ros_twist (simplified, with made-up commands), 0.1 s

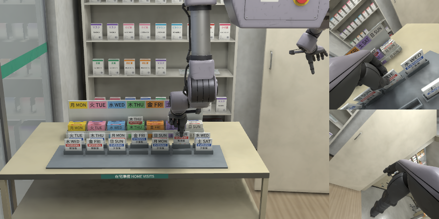R 768 -443 308, 25 -39 -89, 82 -40 41, 96, tips 15 -12 123, 26 105 124, 5 106 125, -16 106 122, -40 102 103. L 406 248 77, 11 -1 -99, -99 5 -11, 2, tips 15 -36 124, 21 -54 125, 5 -53 125, -11 -40 66, -27 -37 59. Base. Camera -1249 340 700, 95 -1 -30, -1 -100 0

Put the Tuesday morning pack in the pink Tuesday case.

right_twist: {linear: {x: 0.000, y: 0.000, z: 0.000}, angular: {x: 0.00, y: 0.00, z: 0.00}}
right_gripper: {position: 0.096}
right_thumb: {thumb_x: 0.000, thumb_y: 0.000, thumb_z: 0.000}
right_index: {index_x: 0.000, index_y: 0.000, index_z: 0.000}
right_middle: {middle_x: 0.000, middle_y: 0.000, middle_z: 0.000}
right_ring: {ring_x: 0.000, ring_y: 0.000, ring_z: 0.000}
right_little: {little_x: 0.000, little_y: 0.000, little_z: 0.000}
left_twist: {linear: {x: 0.091, y: 0.088, z: 0.102}, angular: {x: 0.00, y: 0.00, z: -0.17}}
left_gripper: {position: 0.000}
left_thumb: {thumb_x: 0.000, thumb_y: 0.000, thumb_z: 0.000}
left_index: {index_x: 0.000, index_y: 0.000, index_z: 0.000}
left_middle: {middle_x: 0.000, middle_y: 0.000, middle_z: 0.000}
left_ring: {ring_x: 0.000, ring_y: 0.000, ring_z: 0.000}
left_little: {little_x: 0.000, little_y: 0.000, little_z: 0.000}
cmd_vel: {linear: {x: 0.000, y: 0.000}, angular: {z: 0.00}}
